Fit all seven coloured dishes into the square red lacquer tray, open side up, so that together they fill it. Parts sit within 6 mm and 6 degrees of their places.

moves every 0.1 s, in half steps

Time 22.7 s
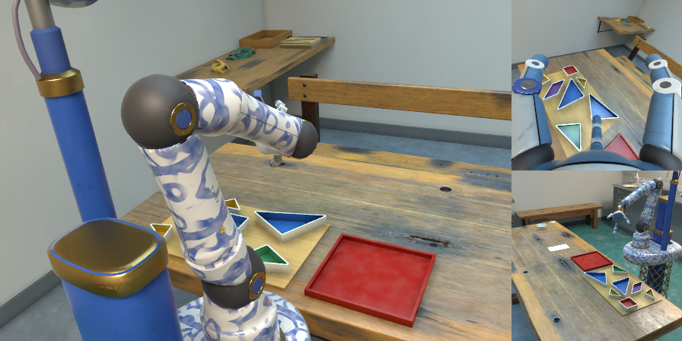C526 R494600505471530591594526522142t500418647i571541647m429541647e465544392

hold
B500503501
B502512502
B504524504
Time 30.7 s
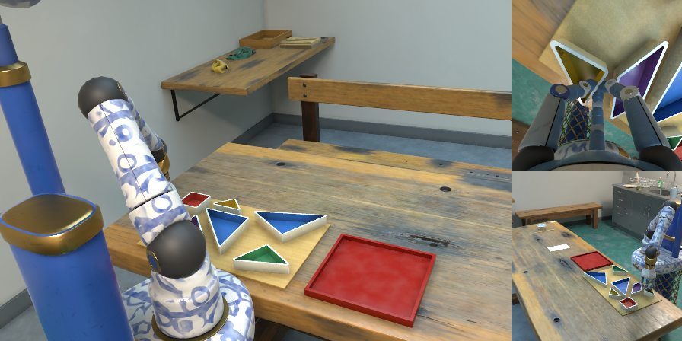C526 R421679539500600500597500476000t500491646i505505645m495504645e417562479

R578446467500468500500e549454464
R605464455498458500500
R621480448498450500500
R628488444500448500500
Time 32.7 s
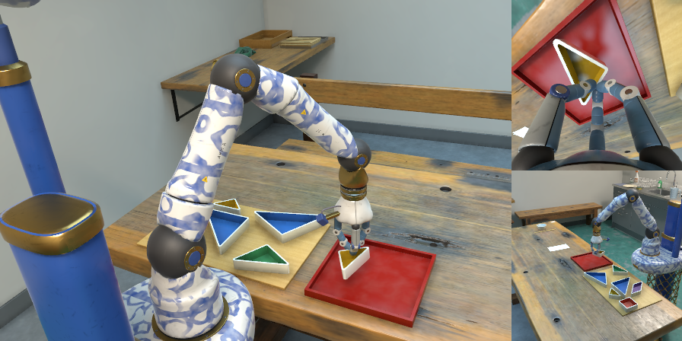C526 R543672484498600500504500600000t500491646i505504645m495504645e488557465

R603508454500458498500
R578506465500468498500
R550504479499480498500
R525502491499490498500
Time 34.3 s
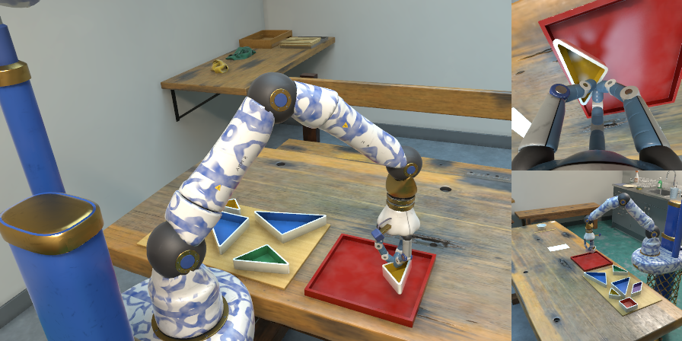C526 R567674470495600498474500597000t500491646i505504645m495504645e504566461

R521514464495500513500
R514522477e526528504
R504528491e515520508
R500532500500500500500e511516507
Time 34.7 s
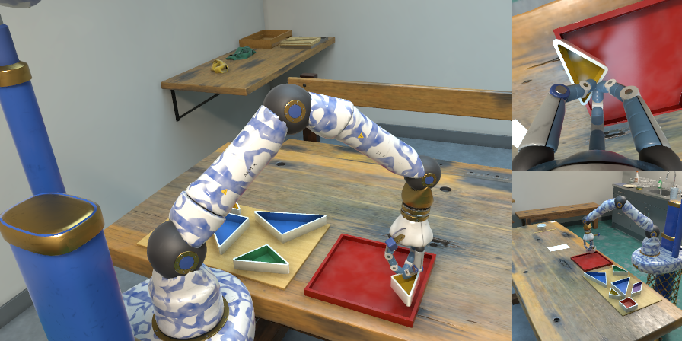C526 R570678465489599496474501597000t500491646i505504645m495504645e509571461

R500532500e511516505
R502528499
R500522498
R500514498
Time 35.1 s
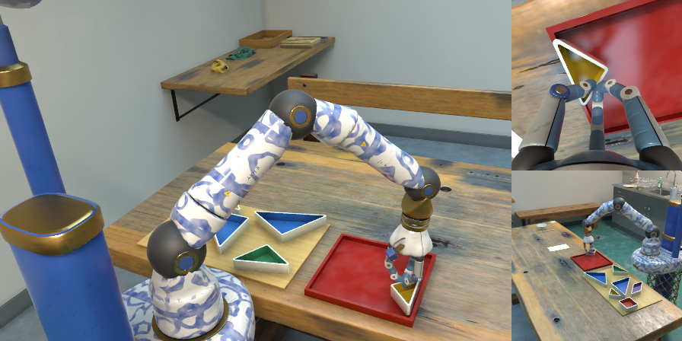C526 R570684465488599496474501597000t500491646i505504645m495504645e511574462

R502508500
R502504500
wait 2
R500502500t500524484i473483475m527483475
Rt500509495i489493493m510493493
Rt500499500i501500500m499500500
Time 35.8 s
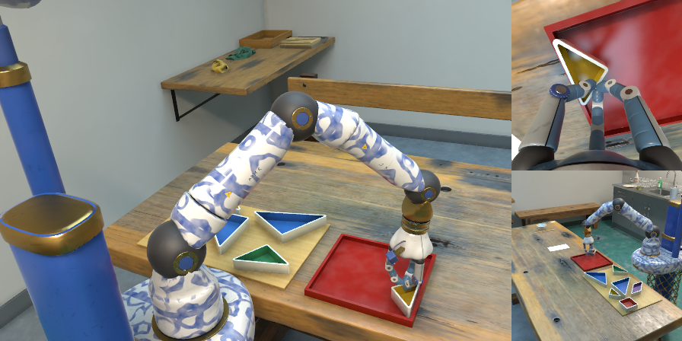C526 R570686465489599496474501597000t500491646i505505645m495505645e512575462

Rt500499500i501500500m499500500
Rt500499500i501500500m499500500
Rt500498499i501500499m499500499
Rt500495500i506503500m494503500
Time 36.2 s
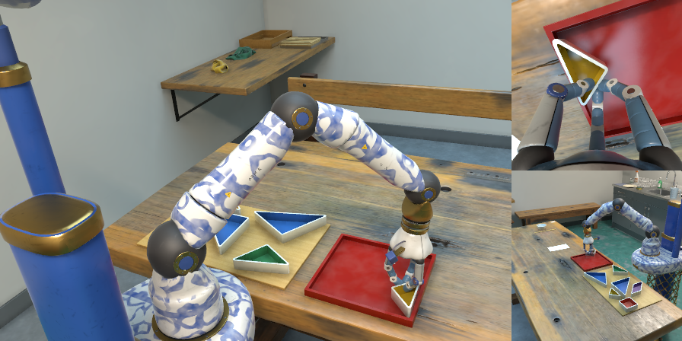C526 R570686465489599496474501597005t500487646i507506646m493506646e512575462

R500496500t500492500i508503500m492503500
R498480500t500494501i508503501m492503501
R494464507500502500500t500498501i504501501
R482454524500506498500m498500500
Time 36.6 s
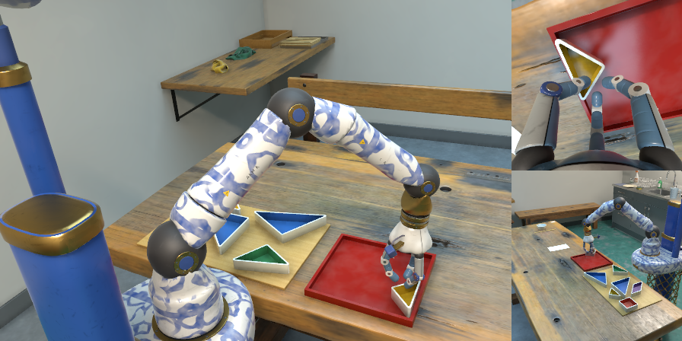C526 R569681466489599497475501597020t500481647i515509646m485509646e511573462

R466456549500508498500t500499500i502501500m498500500
R444468579499514498500t500499500
R427482602499518498500
R418490614499520496500
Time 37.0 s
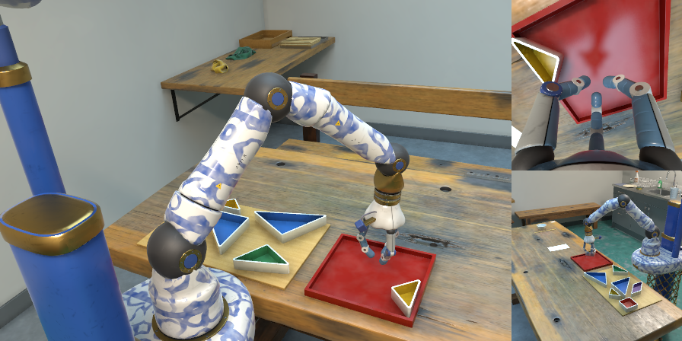C526 R557675484491600497486502599023t500480647i516510646m483509646e500566467

R417492618499520496500
R417494618499520498500e441490552
R417496618499520498500e440496554
R415500618499520496500
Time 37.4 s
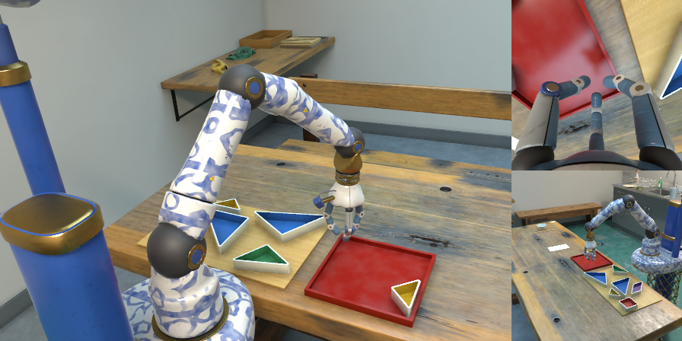C526 R540674508494600497501504600023t500480647i517510646m483509646e488564478

R414502620499520496500
R417504618499520496500
R417506618499520496500
R417510616499520498500
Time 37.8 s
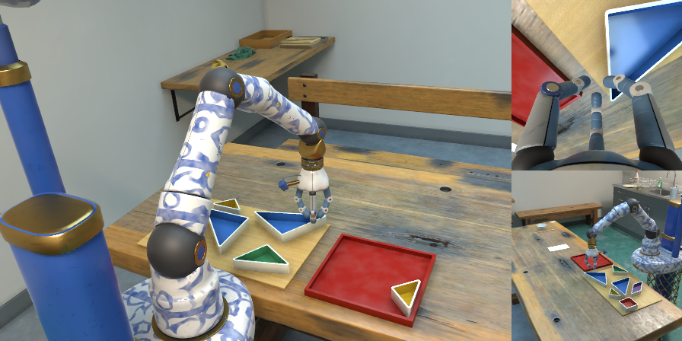C526 R525675530497600496513505599023t500480647i517510646m483509646e476567489

R423510607500518498500
R436510590500516498500
R451508567500512498500
R472504541500508498500
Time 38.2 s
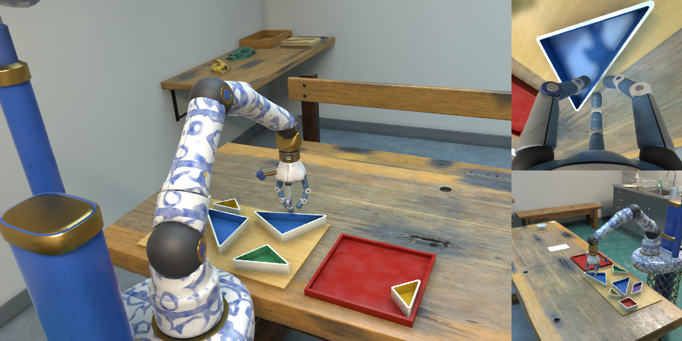C526 R511678550498600494525506597023t500480647i517510646m483509646e469573497

R487502520
Re490504506
hold
hold
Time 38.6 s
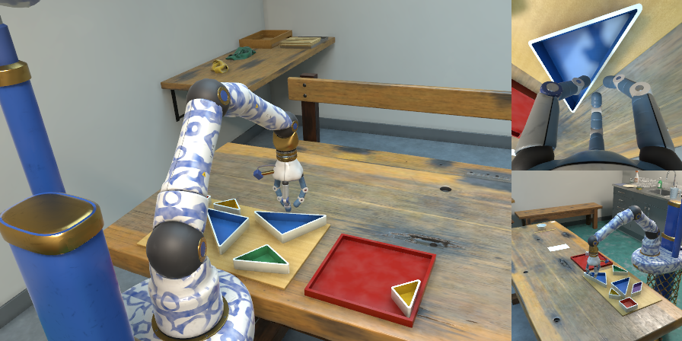C526 R510678552499600495526505596023t500480647i517510646m483509646e467575499

hold
R500510500
R500520500
R500528500
